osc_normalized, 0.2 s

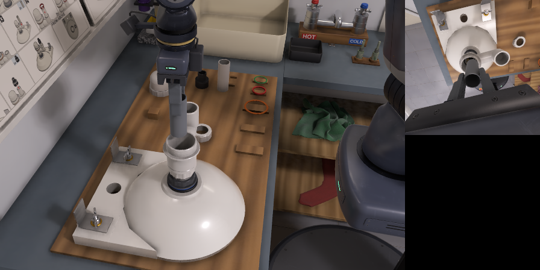R 524 167 1061, 0 0 -100, 11 -99 0, 31. Base. Camera 364 744 1494, 14 -75 -65, -98 -21 2

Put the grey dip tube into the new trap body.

[-0.031, 0.034, -0.071, 0.000, 0.000, 0.000, 0.50, 0.000, 0.000, 0.000]
